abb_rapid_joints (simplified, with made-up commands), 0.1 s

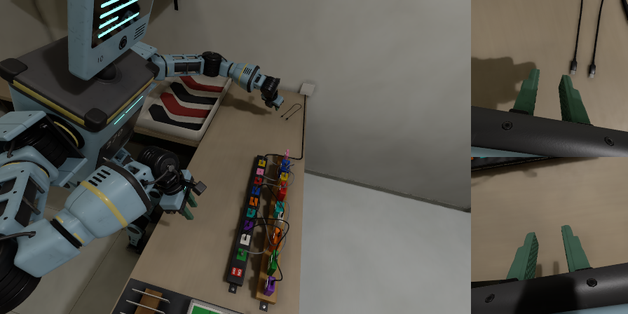R joints 135 56 -97 127 84 -82 -114, 466 -226 172, 32 3 -95, 10 -100 0, 31. L joints 107 52 -84 65 51 -78 -99, 644 563 67, 24 50 -83, 89 -45 -1, 26. Torso joints 380. Base. Camera 618 -520 767, -10 67 -73, 97 24 9
T_ROB_R: MoveAbsJ [134.6,56.1,-97.0,126.8,84.0,-81.8,-114.3], v10, fine, tool0;
T_ROB_R: g_MoveTo 31.1;
T_ROB_L: MoveAbsJ [107.5,52.0,-83.8,64.9,51.0,-78.3,-98.9], v10, fine, tool0;
T_ROB_L: g_MoveTo 26.3;
Set_torso [380.3];
Set_base [0.0,0.0,0.0];

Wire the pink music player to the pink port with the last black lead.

T_ROB_R: MoveAbsJ [134.9,56.4,-96.9,127.6,84.1,-82.0,-113.9], v200, fine, tool0;
T_ROB_L: MoveAbsJ [107.6,52.6,-83.9,66.2,50.6,-78.8,-98.3], v200, fine, tool0;
Set_base [30.2,0.0,0.1];
